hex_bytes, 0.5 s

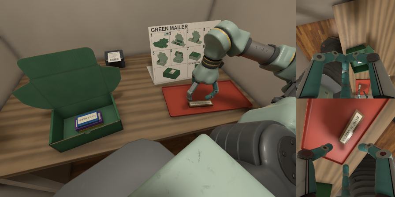R 215 400 380, -1 100 0, 12 0 -99, 72, tips 0 -44 147, 38 22 146, -38 22 147. L -480 185 151, 0 100 0, -55 0 84, 0, tips 0 8 133, 7 -4 133, -6 -4 133. Base. Head -36 49. Camera 1302, 0 75 66, 100 0 0

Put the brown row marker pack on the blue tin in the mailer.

9867DE8C97EF7FA8247E08008008008008008008008008007FE803802800800800FFF800800800800800800800800800800800800800800
